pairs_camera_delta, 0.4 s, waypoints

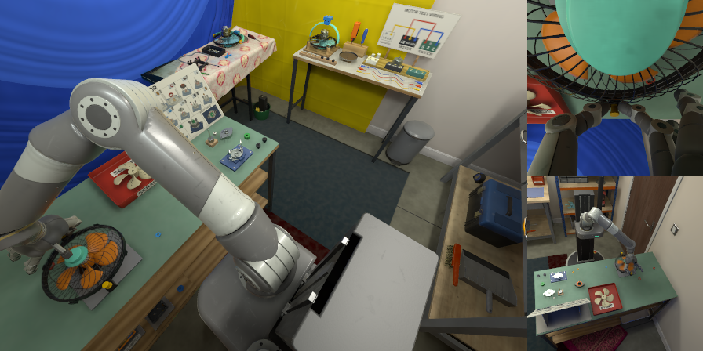R -668 202 668, -42 32 85, -57 64 -52, 14, tips 0 -22 175, 30 104 172, 0 15 177, -30 104 172. Base. Camera 778, 0 -59 -81

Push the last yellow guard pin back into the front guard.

position x=-3 y=-12 z=-14 rotation rx=+0.0 ry=+1.3 rz=-0.7 grip=+9 thumb thumb_x=+0 thumb_y=-1 thumb_z=+1 index index_x=+0 index_y=+19 index_z=-14 middle middle_x=+0 middle_y=+7 middle_z=+1 ring ring_x=+0 ring_y=+19 ring_z=-14 | base forward=+0 left=+0 turn_left=+0.0
